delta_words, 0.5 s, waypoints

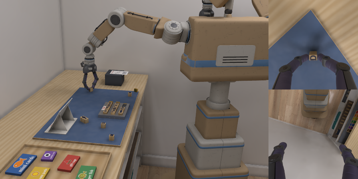R 447 278 1794, 0 100 0, -99 0 -13, 126, tips 0 -74 146, 0 74 147. L -250 587 1616, 1 100 0, 70 -1 72, 19, tips 0 18 146, 0 -18 147. Base. Camera 629, 1 35 94, 100 -2 0

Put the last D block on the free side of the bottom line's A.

R right 0 tipaway 0 L right 36 up 30 near 46 ccw 22 close 18t500490497i500513495 B500500500
